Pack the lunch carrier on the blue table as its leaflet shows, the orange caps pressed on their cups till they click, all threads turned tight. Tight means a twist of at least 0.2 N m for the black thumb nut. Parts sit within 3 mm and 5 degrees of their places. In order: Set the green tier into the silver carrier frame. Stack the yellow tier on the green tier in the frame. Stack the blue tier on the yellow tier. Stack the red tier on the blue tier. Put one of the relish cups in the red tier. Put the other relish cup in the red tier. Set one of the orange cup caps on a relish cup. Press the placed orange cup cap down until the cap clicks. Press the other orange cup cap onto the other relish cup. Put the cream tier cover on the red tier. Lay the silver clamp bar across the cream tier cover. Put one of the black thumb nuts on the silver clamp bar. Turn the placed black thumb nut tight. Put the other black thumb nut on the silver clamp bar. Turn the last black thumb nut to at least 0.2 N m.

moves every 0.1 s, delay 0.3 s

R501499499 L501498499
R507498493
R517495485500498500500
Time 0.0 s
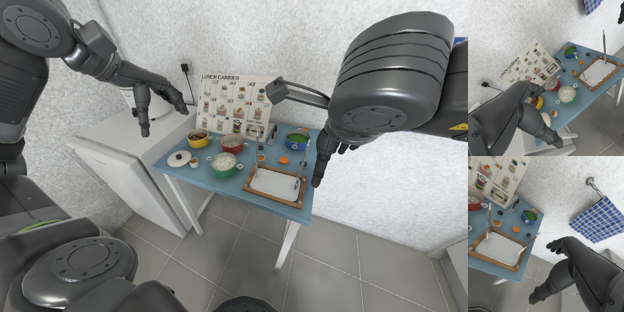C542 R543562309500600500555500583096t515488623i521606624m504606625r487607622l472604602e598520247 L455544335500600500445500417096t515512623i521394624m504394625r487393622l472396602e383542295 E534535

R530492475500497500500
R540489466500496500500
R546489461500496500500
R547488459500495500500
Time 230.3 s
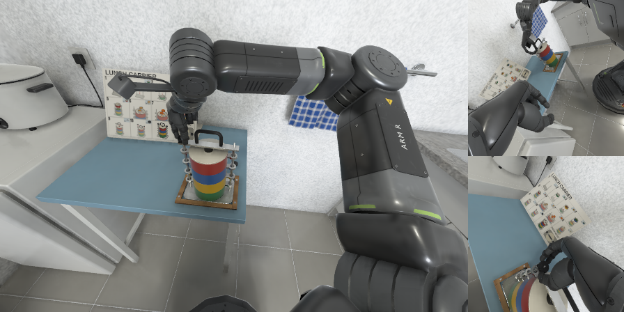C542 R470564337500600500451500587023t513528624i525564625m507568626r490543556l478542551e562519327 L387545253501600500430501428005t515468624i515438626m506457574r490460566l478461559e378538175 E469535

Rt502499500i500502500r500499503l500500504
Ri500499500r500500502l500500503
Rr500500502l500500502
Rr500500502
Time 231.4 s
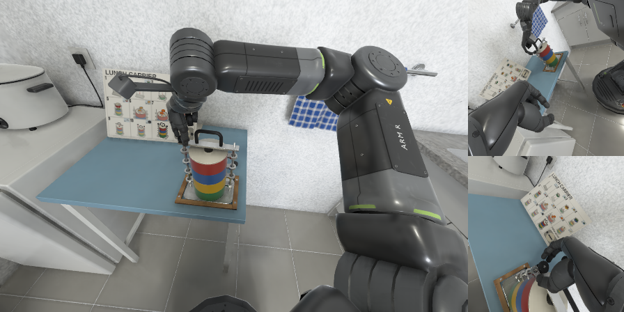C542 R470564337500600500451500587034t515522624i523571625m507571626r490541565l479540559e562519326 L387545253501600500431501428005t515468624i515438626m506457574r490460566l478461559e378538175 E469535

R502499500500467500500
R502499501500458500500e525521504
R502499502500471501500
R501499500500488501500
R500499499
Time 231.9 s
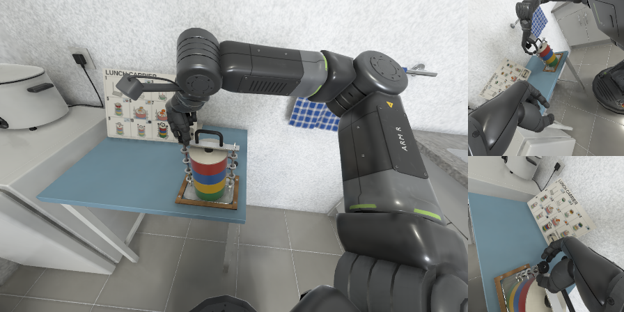C542 R471564337501600500436500577034t515522624i523571625m507571626r490540566l478539560e566522327 L387545253501600500431501428005t515468624i515438626m506457574r490460566l478461559e378538175 E469535

hold
hold
hold
Ri500499500m500498499
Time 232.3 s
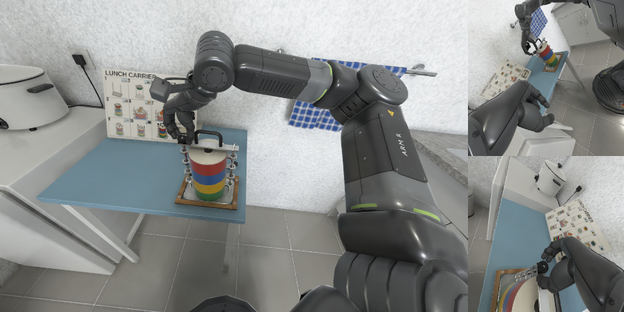C542 R470565338500600500418500558034t515522624i523571625m507571626r490540566l478539560e569526328 L387545253501600500430501428005t515468624i515438626m506457574r490460566l478461559e378538174 E469535

Rt500504500i500496500m500494499
Rm500495500
Ri500496500m500496500
Rt500503500i500496500m500496500
Rt500503500i500496500m500495500
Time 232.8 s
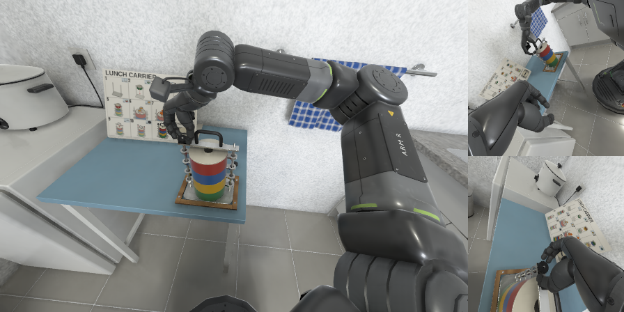C542 R470564338500600500418500558029t515524624i523569625m507567625r490540566l478539560e569526328 L387545253501600500431501428005t515468624i515438626m506457574r490460566l478461559e378538175 E469535

Rt500501500i500496500m499500500
Rt500498500i500495500
Rt501508498i500497499m499495498l501500499
Rt502519495i499493498m500490497r500500497l501500497
Rt501515496m500492497
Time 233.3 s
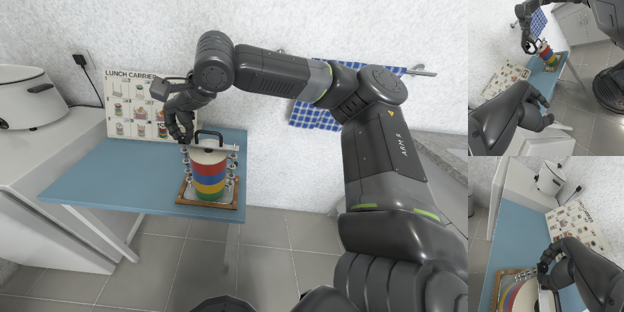C542 R470564338500600500418500558023t515526624i523564625m507564626r490540566l478539560e569526328 L387545253501600500431501428005t515468624i515438626m506457574r490460566l478461559e378538175 E469535

Rt501515496i499493497r500500497l501500497
Rt501517495i498491497m500491497r500500497l501501497
Rt501519494i498490496m500490496
Rr500500497l500500498
Rt501520494r500501497l500500498
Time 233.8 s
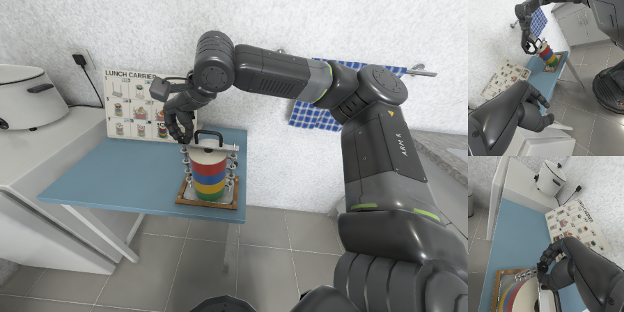C542 R470564338500600500418500558020t516528624i524563625m506563625r490540563l479539557e569526328 L387545253501600500430501428005t515468624i515438626m506457574r490460566l478461559e378538175 E469535

R502499499500506500500i499491497l500500498
R502499499500522500500
R502499499500531500500r500501498l500501499
R501499500500523500500
Rt505521493i498490497m499487495l500501499
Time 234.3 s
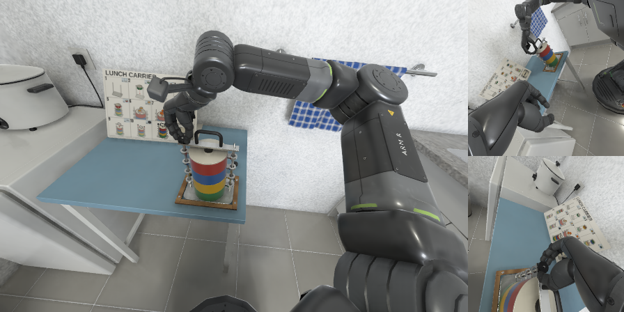C542 R470565338500600500422500562019t515529624i524563625m506563625r490541558l479540553e569526328 L387545253501600500430501428005t515468624i515438626m506457574r490460566l478461559e378538174 E469535

Rt508524492i498489497m499485494r499501499l500501499
Rt509527490i498489496m499484493
R502499500501501500500r500501499l500501499
R502499500500507500500t509527490r500501499
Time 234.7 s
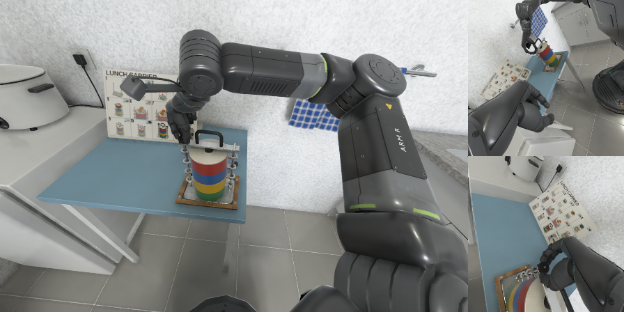C542 R470565338500600500440500580018t511529623i524561625m507564625r490541557l478541552e565522328 L387545253501600500431501428005t515468624i515438626m506457574r490460566l478461559e378538175 E469535

R502499500500513500500e491490497
R502499500500513500500
hold
Rt511527490
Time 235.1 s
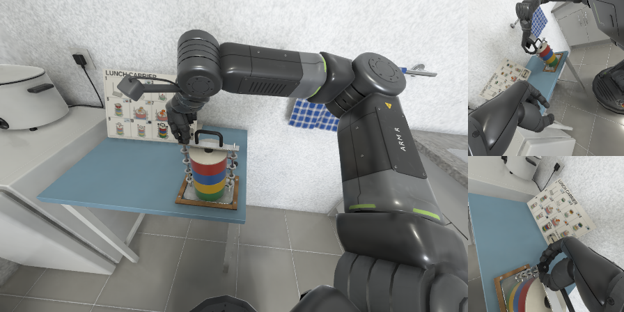C542 R470565338500600500444500583018t511530624i524561625m507564625r490543556l478542551e564522327 L387545253501600500430501428005t515468624i515438626m506457574r490460566l478461559e378538175 E469535

hold
Rt513527489
R502499500500504500500
R502499500500511500500
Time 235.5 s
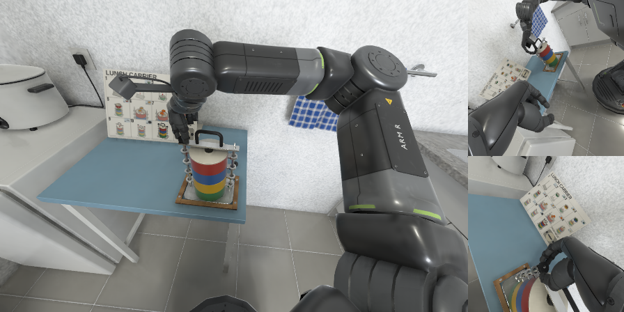C542 R470565338500600500451500587018t511530624i524561624m508564625r490543556l478542551e562519327 L387545253501600500431501428005t515468624i515438626m506457574r490460566l478461559e378538175 E469535

R502499500500514500500
R502499500500511500500t512527490i497488496m498483492
hold
hold
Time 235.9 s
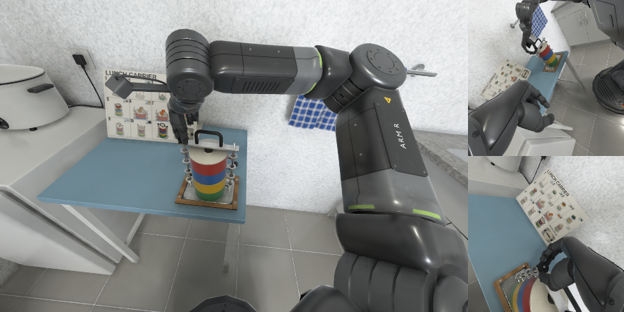C542 R470565338500600500456500590018t512530623i525562625m508564625r490543556l478542551e561518326 L387545253501600500430501428005t515468624i515438626m506457574r490460566l478461559e378538175 E469535

R502499500500508500500
R502499500500515500500t513527489
R502499500500513500500
hold
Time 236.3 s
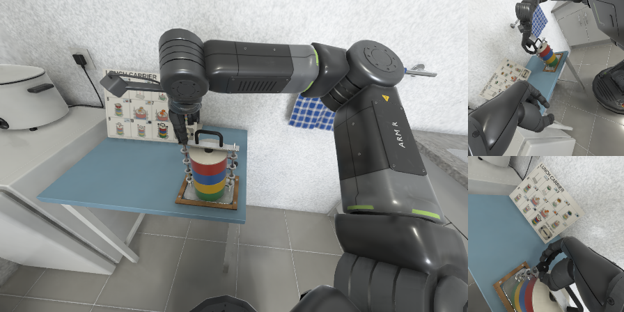C542 R471565338500600500464500593018t513530624i525562625m507563625r490543556l478542551e559517326 L387545253501600500431501428005t515468624i515438626m506457574r490460566l478461559e378538175 E469535

R502499500500502500500
hold
Rt514528489
R502499500500495500500t508514496i498494498m499491497
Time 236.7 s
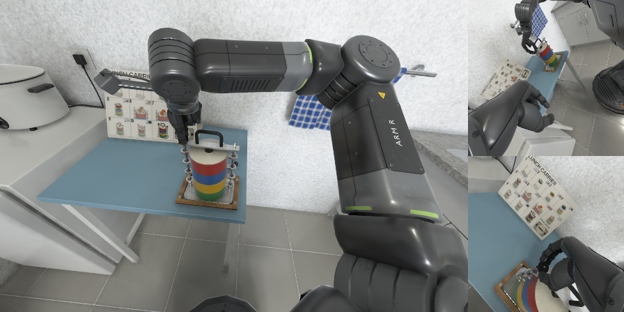C542 R471565338500600500477500597018t513530624i525562625m507563625r490543556l478542551e556516326 L387545253501600500431501428005t515468624i515438626m506457574r490460566l478461559e378538175 E469535

R502499500500484500500t499500500i500499500m500499500
R502499500500480500500t499499500i500501500m500501500e515506501
Rt499499500i500502500m500502500
Rt500499500i500502500m500503500
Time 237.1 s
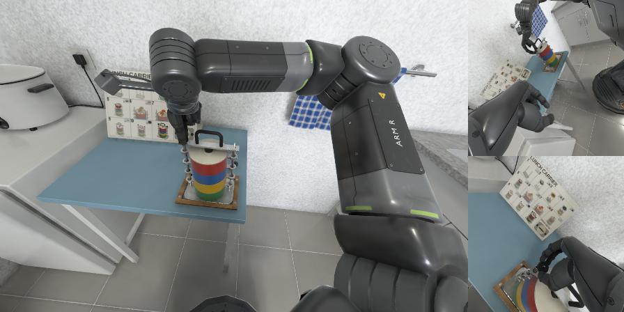C542 R471565338500600500472500596019t514529624i525562625m507564625r490543556l478542551e556516326 L387545253501600500430501428005t515468624i515438626m506457574r490460566l478461559e378538175 E469535

R501499499t499498500i500502500m500503500
Rt500495500i499506500m500505500r500499504l500499503
Rt501496500
Rr500498507l501498506
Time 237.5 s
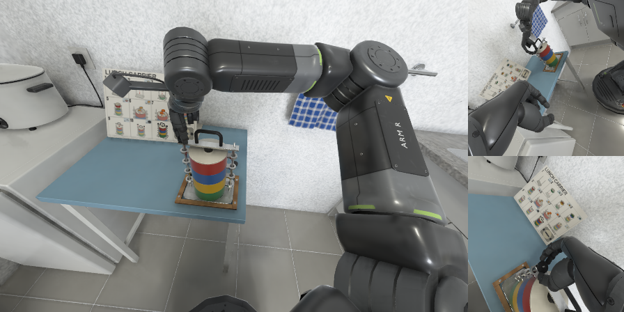C542 R471564338500600500459500591024t514526624i525565625m507566625r490543556l478542551e560518326 L387545253501600500430501428005t515468624i515438626m506457574r490460566l478461559e378538175 E469535

Rl500499503
Rt501500500m499501500r500500504l500500503
Rr500500502l500500502
Rr500500502
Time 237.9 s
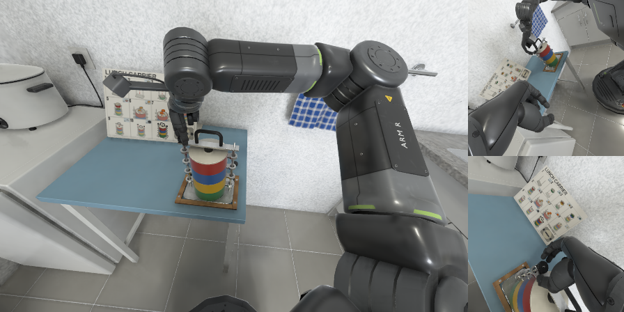C542 R471564338500600500459500591033t514522624i524570625m507570625r490541562l478540555e560518326 L387545253501600500430501428005t515468624i515438626m506457574r490460566l478461559e378538175 E469535

hold
Rr500500502l501500501
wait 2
R501486499t500496500i500505500m500504500l500499501
R502472500500499500500
R505457502500497500500
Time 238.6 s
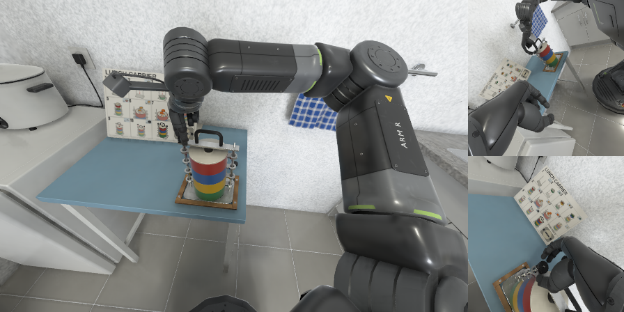C542 R471564338500600500459500591033t515522624i524570625m506571625r490541566l479540559e560517326 L387545253501600500430501428005t515468624i515438626m506457574r490460566l478461559e378538175 E469535

R511455507500494500500
R526470518500487500500
R540493529500479500500e546521500
R549509536500474501500e556534500
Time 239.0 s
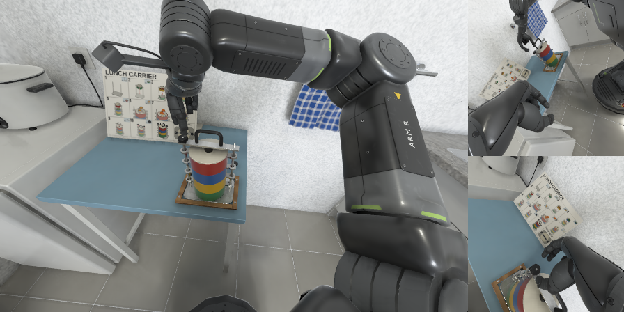C542 R471556338500600500457500590041t515519624i524575625m506575625r490541566l478539560e561515324 L387545253501600500430501428005t515468624i515438626m506457574r490460566l478461559e378538175 E469535

R549512537500473501500e551535497
R549514536500473500500e544535495
R547516535500473500500e535531494
R544524532500475500500
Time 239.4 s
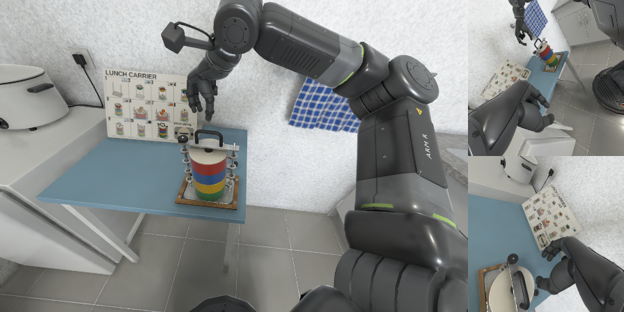C542 R486550349500600500433500575042t515519624i524575625m506575625r490541566l478539560e576521324 L387545253501600500430501428005t515468624i515438626m506457574r490460566l478461559e378538175 E469535

R539533529501477500500
R531544522501482500500
R522551516501487500500
R513556509500493500500
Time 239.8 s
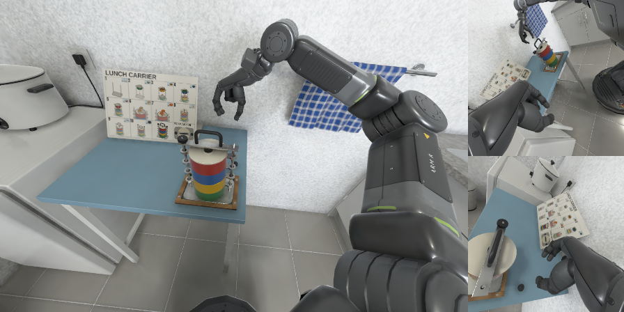C542 R503559363500600499412500548042t515519624i524575625m506575625r490541566l478539560e591534322 L387545253501600500431501428005t515468624i515438626m506457574r490460566l478461559e378538175 E469535

R506558504e508516497
R502558500
R501556499
R501546499
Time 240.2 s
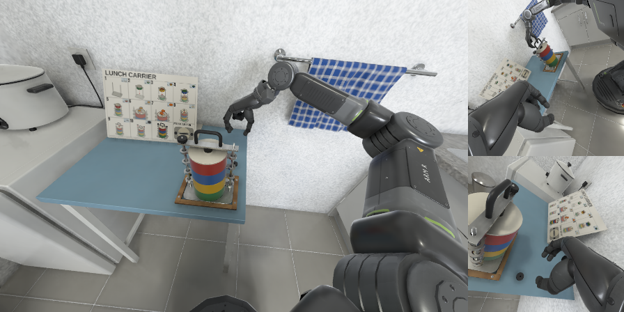C542 R510579369500600500406500533042t515519624i524575625m506575625r490541566l478539560e596544320 L387545253501600500431501428005t515468624i515438626m506457574r490460566l478461559e377538174 E469535

R500534499
R500518499
hold
hold
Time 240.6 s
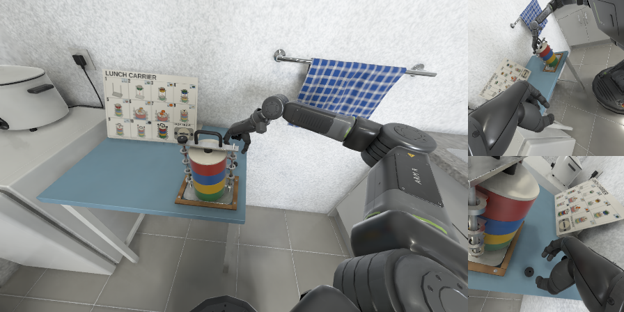C542 R511598369500600500406500533042t515519624i524575625m506575625r490541566l478539560e598550320 L387545253501600500431501428005t515468624i515438626m506457574r490460566l478461559e377538175 E469535

hold
hold
R500499499
R499499499
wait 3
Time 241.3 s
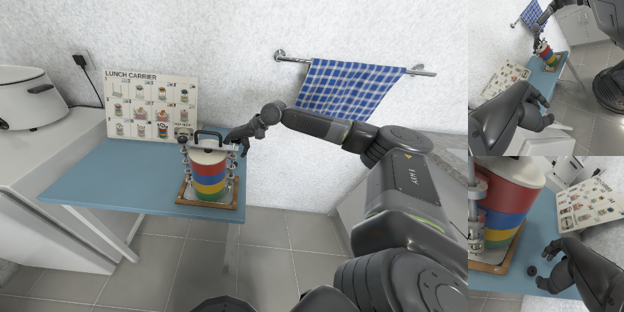C542 R511603369500600500406500533042t515519624i524575625m506575625r490541566l478539560e598551320 L387545253501600500431501428005t515468624i515438626m506457574r490460566l478461559e378538175 E469535

R501510499
R501521499
R501528499
R500526499e499504501
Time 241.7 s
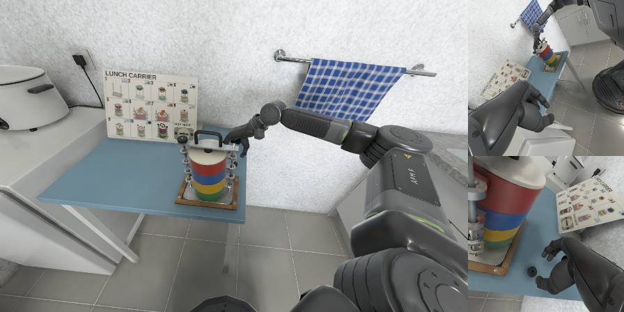C542 R510603369500600500406500533042t515519624i524575625m506575625r490541566l478539560e598551320 L387545253501600500431501428005t515468624i515438626m506457574r490460566l478461559e378538175 E469535

R500521499
R500515499501500500500
R501507500
R501502499
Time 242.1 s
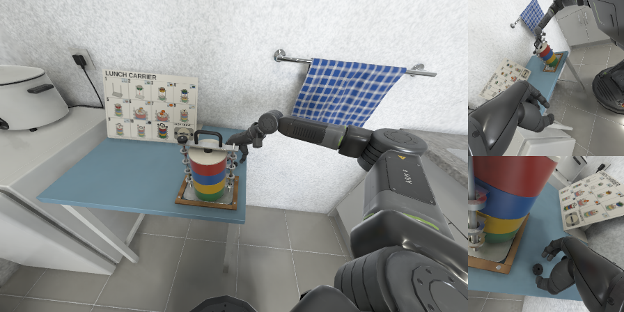C542 R510612369500600500406500533042t515519624i524575625m506575625r490541566l478539560e598554320 L387545253501600500431501428005t515468624i515438626m506457574r490460566l478461559e377538174 E469535

hold
hold
Rt500505500i500495500m500495500
hold
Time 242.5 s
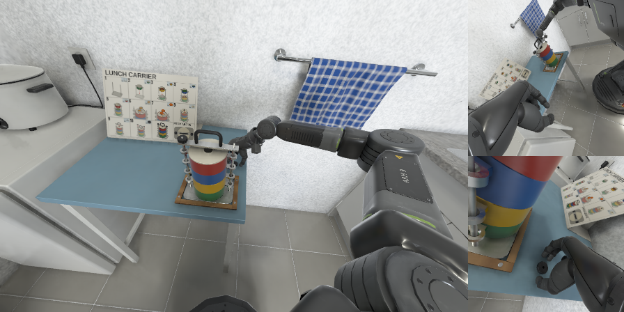C542 R510616369500600500406500533042t515519624i524575625m506575625r490541566l478539560e598554320 L387545253501600500430501428005t515468624i515438626m506457574r490460566l478461559e378538174 E469535

Rt500505500i500495500m500495500
Rt500504500i500496500m500495500
Ri500496500m500495500
Rt500503500i500496500m500495500
Rt500503500i500495500m500495500
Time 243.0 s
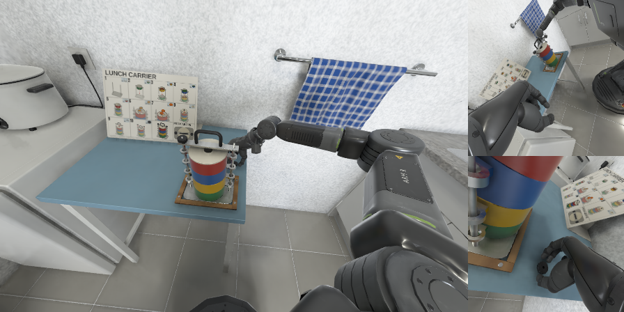C542 R510616368500600500406500533033t515523624i524571625m506571625r490541566l478539560e598554320 L387545253501600500430501428005t515468624i515438626m506457574r490460566l478461559e378538175 E469535

Rt500504500i500495500m500495500
Rt500504500i500495500m500495500
Rt500501500i499500500m500499499
Rt500507498i499498499m500497498r500500499l501500499
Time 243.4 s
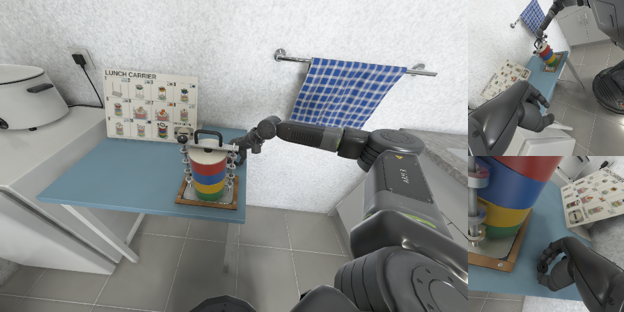C542 R510616368500600500406500533023t515526624i524565625m506564626r490541566l478539560e598554320 L387545253501600500430501428005t515468624i515438626m506457574r490460566l478461559e378538175 E469535

Rt501514496i499495498m500494497r500500497l501500497
Rt501518495i499492498m500492497
Ri499492498r500500497l501500497
Ri498491498m500491497r500500497l501500497
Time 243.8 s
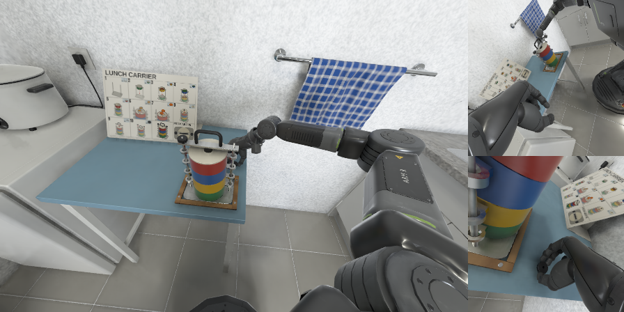C542 R510616368500600500406500533022t515526625i524564626m506563626r490541566l478539560e598554320 L387545253501600500430501428005t515468624i515438626m506457574r490460566l478461559e378538175 E469535

Rr500500497
Rr500500497l500500498
hold
Rr500501497l500501498
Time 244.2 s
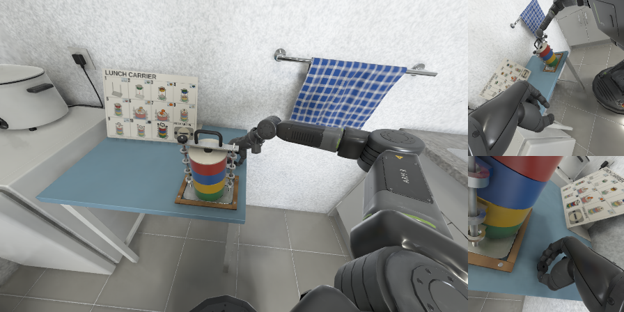C542 R510616368500600500406500533019t515529624i524563625m506563625r490540562l479539556e598554320 L387545253501600500430501428005t515468624i515438626m506457574r490460566l478461559e378538175 E469535

R501497500
R501488499
R500475499r499501498l500501499
R500460497
R500450495500501500500
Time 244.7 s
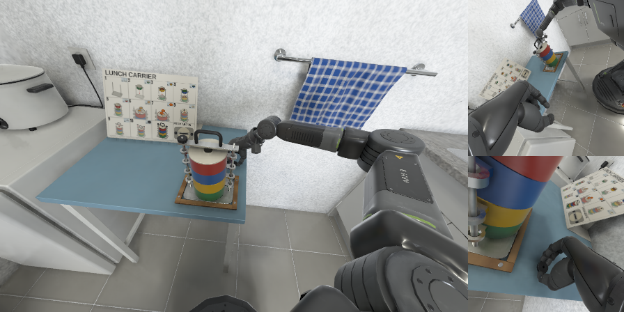C542 R510616368500600500406500533019t515529624i523563626m506562626r490541558l479540552e598554320 L387545253501600500430501428005t515468624i515438626m506457574r490460566l478461559e378538175 E469535

R499446490500504500500r500501499l500501499
R498446485500507500500e504484496
R498448478500510500500e506483494
R497449471499512500500
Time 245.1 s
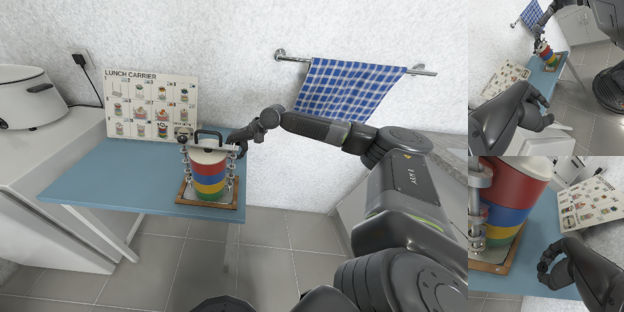C542 R510603368500600500406500534019t515529624i523563626m506562626r490542557l479541551e599551319 L387545253501600500430501428005t515468624i515438626m506457574r490460566l478461559e378538174 E469535

R496454466499514500500
R496455464500515500500
R496456463500516500500
R496456463500516500500
